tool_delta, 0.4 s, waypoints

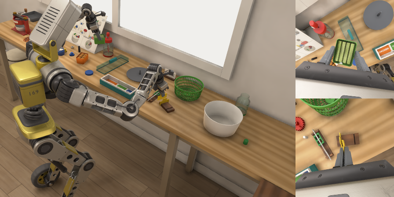R 164 976 1340, 31 93 21, 57 0 -82, 2. L -261 836 1771, 31 91 26, 24 19 -95, 59. Base. Camera 1081, 5 60 80, 100 -8 0

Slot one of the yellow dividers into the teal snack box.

R429368469507499481498 L500500499500500500496 B500500500
